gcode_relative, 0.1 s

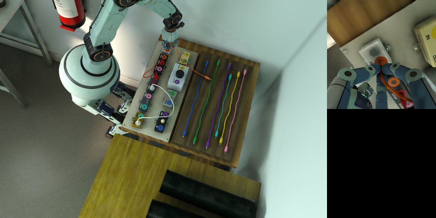R 259 234 856, 0 1 -100, 50 -87 -1, 3, tips 0 -10 146, 8 5 146, -7 4 146. Base. Camera 456 -778 2196, -7 43 -90, 95 31 8

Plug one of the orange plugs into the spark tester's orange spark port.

G91 G1 X0.0 Y0.0 Z0.0 A0.0 B0.0 C0.0 S15.2
M100 (thumb) 0.0 -5.2 0.9
M100 (index) 5.1 3.1 0.8
M100 (middle) -5.1 3.0 0.9
